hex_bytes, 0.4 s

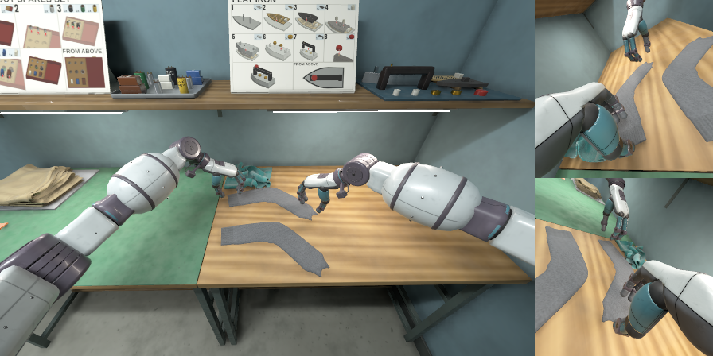R 172 557 568, -4 100 4, -73 -6 68, 50, tips 21 23 153, 30 93 155, 6 93 155. L -156 557 641, 7 100 3, -94 7 -35, 50, tips 22 -23 154, 30 -93 155, 6 -93 155. Base. Head 0 37. Camera 1403, 0 60 80, 100 0 0

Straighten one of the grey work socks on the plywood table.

7E983294D85A8127729488008008008008008008008008007727B99477A9821914947800800800800800800800800800800800800800800
